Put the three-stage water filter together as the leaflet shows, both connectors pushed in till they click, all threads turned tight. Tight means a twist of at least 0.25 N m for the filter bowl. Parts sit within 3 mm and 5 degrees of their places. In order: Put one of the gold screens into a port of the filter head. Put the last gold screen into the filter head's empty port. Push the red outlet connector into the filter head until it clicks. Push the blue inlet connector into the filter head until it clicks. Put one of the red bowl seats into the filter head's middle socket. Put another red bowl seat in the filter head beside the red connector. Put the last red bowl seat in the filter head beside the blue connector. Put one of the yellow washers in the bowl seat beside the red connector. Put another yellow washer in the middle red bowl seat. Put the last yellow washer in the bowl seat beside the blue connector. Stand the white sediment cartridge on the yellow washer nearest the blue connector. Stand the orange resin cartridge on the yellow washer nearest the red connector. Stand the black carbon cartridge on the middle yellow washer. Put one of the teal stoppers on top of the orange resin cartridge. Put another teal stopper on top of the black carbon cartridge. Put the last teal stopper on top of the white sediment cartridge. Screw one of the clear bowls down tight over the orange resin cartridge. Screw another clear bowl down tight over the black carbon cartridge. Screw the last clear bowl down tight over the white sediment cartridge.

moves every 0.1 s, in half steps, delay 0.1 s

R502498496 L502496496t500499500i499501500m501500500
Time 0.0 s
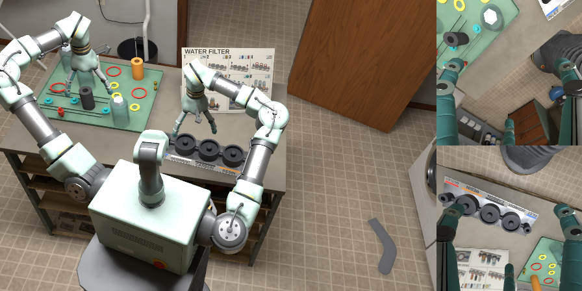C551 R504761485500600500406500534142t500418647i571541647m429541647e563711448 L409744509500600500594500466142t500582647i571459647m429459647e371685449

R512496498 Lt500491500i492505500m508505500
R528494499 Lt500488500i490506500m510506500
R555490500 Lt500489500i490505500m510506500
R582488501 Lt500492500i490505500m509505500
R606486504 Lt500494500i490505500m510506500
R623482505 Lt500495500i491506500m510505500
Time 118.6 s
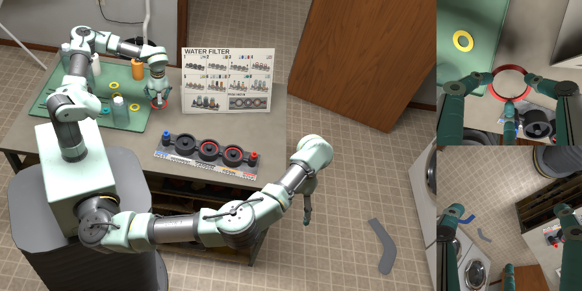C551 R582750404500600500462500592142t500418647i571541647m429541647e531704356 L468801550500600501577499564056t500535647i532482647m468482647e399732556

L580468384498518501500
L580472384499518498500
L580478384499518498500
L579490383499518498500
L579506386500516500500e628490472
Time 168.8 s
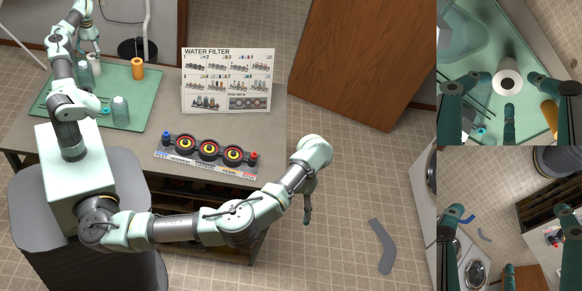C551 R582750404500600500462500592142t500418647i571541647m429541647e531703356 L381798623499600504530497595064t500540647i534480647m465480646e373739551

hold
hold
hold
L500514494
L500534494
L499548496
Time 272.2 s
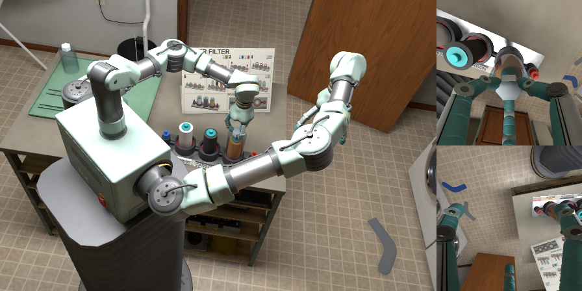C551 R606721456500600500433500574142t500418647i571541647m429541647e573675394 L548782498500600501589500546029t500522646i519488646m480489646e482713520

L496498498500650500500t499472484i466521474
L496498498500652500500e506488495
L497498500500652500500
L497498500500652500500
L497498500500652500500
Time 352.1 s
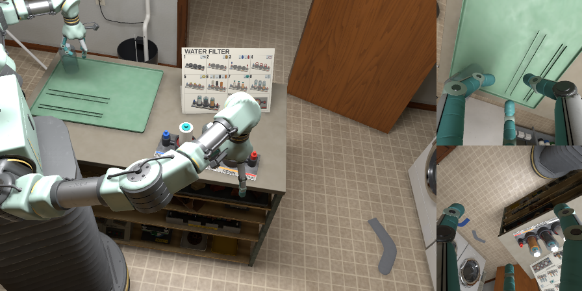C551 R531721408500600500463500593142t500418647i571541647m429541647e479675361 L375777596500600499576499435051t500533647i529483646m471484647e317716555

L458504546503450500500
L457504548503450500500
L457504548500450500500
L457504548500450500500
L457504548500450500500
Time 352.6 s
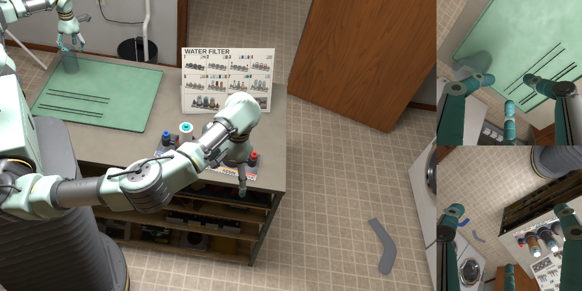C551 R531721408500600500463500593142t500418647i571541647m429541647e479675361 L366779607500600500595500468051t500533647i529483646m471484647e317715555

L457504548501450502500
L457506548501450502500
L457506548501450502500
L458506546503450500500
L460508542503454500500
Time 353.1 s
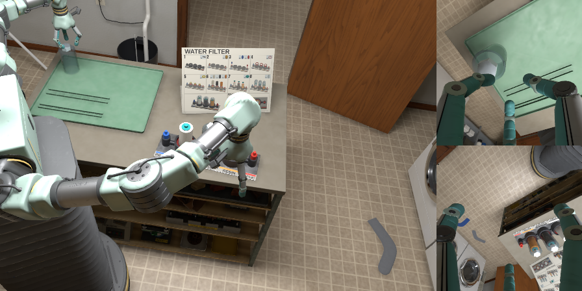C551 R531721408500600500463500593142t500418647i571541647m429541647e479675361 L358781616500600499600500498051t500533647i529483646m471484647e320714557

L465512536501460502500
L474518528500470500500
L480522520500478500500
L488516510
hold
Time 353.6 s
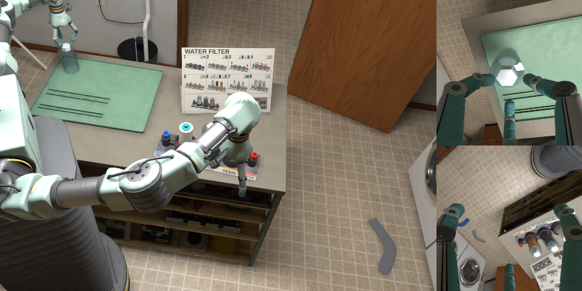C551 R531721408500600500463500593142t500418647i571541647m429541647e479675361 L352785624500600499597500525051t500533647i529483646m471484647e327712559

hold
hold
hold
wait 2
L499524496502498499500
L499548496
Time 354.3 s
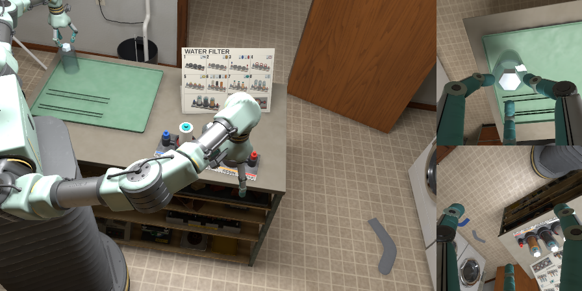C551 R531721408500600500463500593142t500418647i571541647m429541647e479675361 L352786624500600500597500526051t500533647i529483646m471484647e327712559

L499548496
L499528496
hold
hold
hold
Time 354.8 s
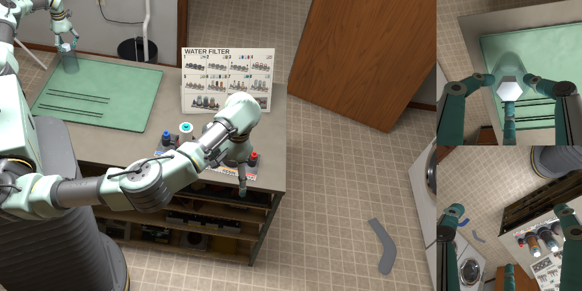C551 R531721408500600500463500593142t500418647i571541647m429541647e479675361 L352793624500600500596500527051t500533647i529483646m471484647e329713560

hold
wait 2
Lt500494500i497503501m505502500
hold
Lt500494500i496503500m505502500
Lt500494500i495503500m505503500
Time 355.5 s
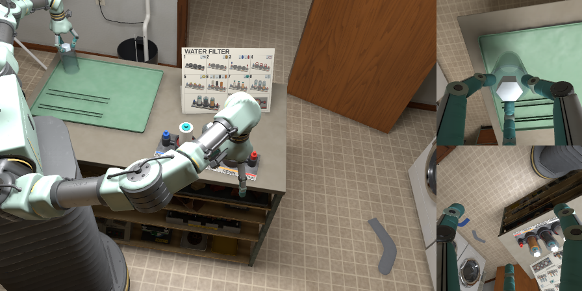C551 R531721408500600500463500593142t500418647i571541647m429541647e479675361 L352793624500600500596500527044t500529647i527485647m474485647e329713560

Lt500494500i495503500m504503500
Lt500494500i495503500m504503500
Lt500500499i495503500m501500500
Lt500498499i498501499m502501499
Lt500486494i485508493m516509493
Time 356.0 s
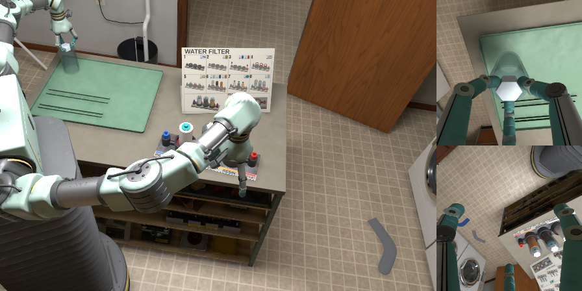C551 R531721408500600500463500593142t500418647i571541647m429541647e479675361 L352793624500600500596500527033t500524647i521488647m477487647e329713560

Lt500476489i475514485m526516485
L499494496t500476488i473515483m528517483
L499490496
L500480494500498500500t500478489
L503462492i474516484
